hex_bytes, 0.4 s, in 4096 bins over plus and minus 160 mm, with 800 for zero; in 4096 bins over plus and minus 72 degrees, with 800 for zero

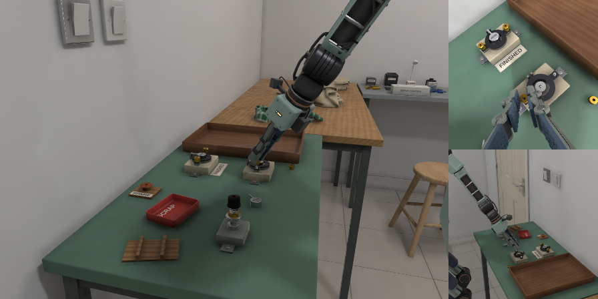R 92 314 845, -41 84 35, 67 2 74, 15. Camera 388, 0 34 94, 100 -1 0

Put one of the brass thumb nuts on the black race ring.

7CD80184B800800800EF3
